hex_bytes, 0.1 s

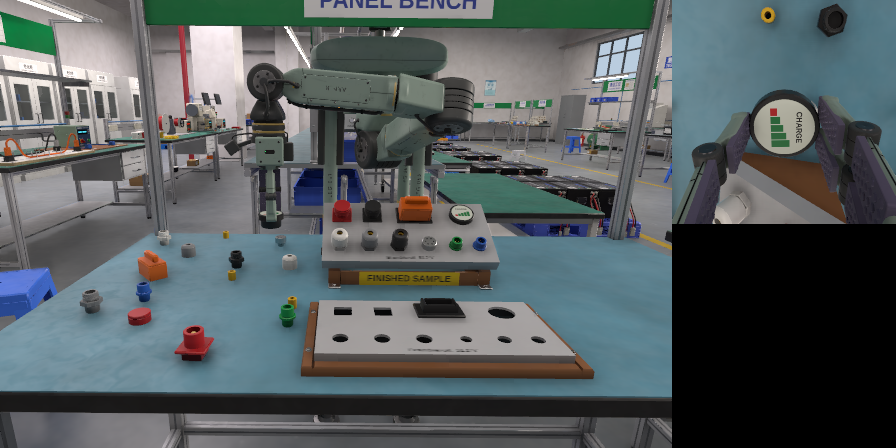R -132 193 840, -1 100 0, -17 -1 98, 50. Base. Camera 336, 0 26 97, 100 -1 0

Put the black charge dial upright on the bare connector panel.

74C7107E47FB803813A94800800800
